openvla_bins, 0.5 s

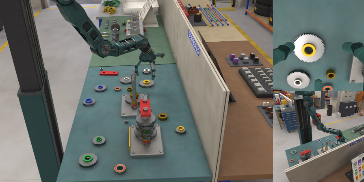R 70 -107 1821, 3 87 49, -53 43 -73, 103, tips 0 -60 152, 52 30 153, -52 30 152. Base. Camera 914, -4 -87 -50

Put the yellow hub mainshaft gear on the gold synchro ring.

123 121 148 128 126 128 178 128 128 128 128 128 128 128 128 128 128 128 128
